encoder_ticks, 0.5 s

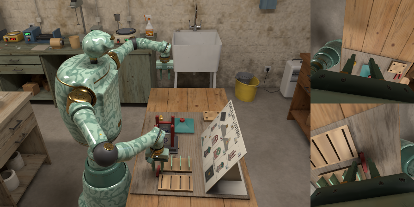R joints 77 54 -96 112 98 -90 -3, 412 -251 872, 0 -1 -100, -100 0 0, 32. L joints 109 81 -95 120 134 -117 -8, 375 388 1067, 0 1 -100, 100 7 0, 40. Torso joints 354. Base. Camera 581 -1159 1839, -15 83 -53, 99 15 -4
2929,2662,957,3320,3161,1027,2017,32,3285,2972,963,3417,3575,716,1960,40,354,0,0,2048

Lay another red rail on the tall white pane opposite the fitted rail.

2905,2656,954,3307,3133,1048,2009,23,3285,2972,963,3417,3575,716,1960,40,354,0,0,2048
